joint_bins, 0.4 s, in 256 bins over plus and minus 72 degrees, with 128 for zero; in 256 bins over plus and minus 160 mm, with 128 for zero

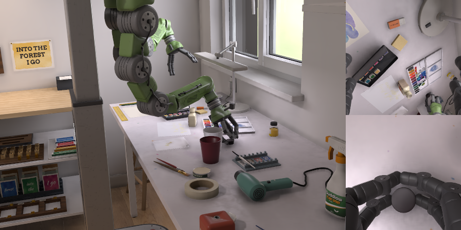R joints -30 -13 31 80 111 114 -48, 468 -123 24, 32 -42 -85, -80 -61 0, 0, tips 18 -7 141, 18 3 138, -18 21 145, -18 -22 145. L joints 55 12 67 32 143 159 -146, 448 512 237, 30 -40 -87, 75 -47 48, 126, tips 18 74 147, 18 -74 147, -18 -74 147, -18 74 147. Torso joints 708. Base. Camera -218 -1787 649, 24 93 -27, 96 -26 -5

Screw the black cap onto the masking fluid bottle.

128 128 128 128 128 128 128 49 128 109 136 128 153 139 128 154 142 128 102 142 128 128 128 128 128 128 128 255 128 128 128 128 128 128 128 128 128 128 128 128 128 128 128 128
